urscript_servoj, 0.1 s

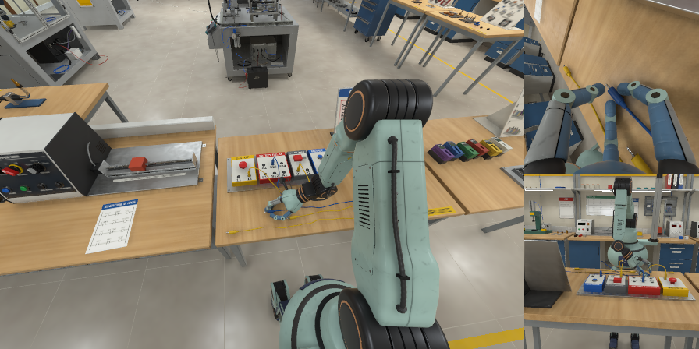R joints 10 43 125 78 50 5, 348 118 18, 2 74 -67, 0 -67 -74, 23, tips 0 -20 146, 17 8 146, -17 8 145. Torso joints 275. Base. Camera 44 199 715, 58 -8 -81, -14 -99 0
servoj([0.1718, 0.7456, 2.1854, 1.3607, 0.8682, 0.0824])
rq_move(214)
set_thumb([0.000, -0.020, 0.146])
set_index([0.017, 0.008, 0.146])
set_middle([-0.017, 0.008, 0.145])
set_torso([0.275])
set_base([0.000, 0.000, 0.0000])

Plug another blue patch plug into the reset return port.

servoj([0.1712, 0.7630, 2.1787, 1.3707, 0.8652, 0.0681])
rq_move(249)
set_thumb([0.000, -0.012, 0.143])
set_index([0.007, 0.004, 0.142])
set_middle([-0.007, 0.004, 0.141])
set_base([0.000, 0.000, -0.0001])
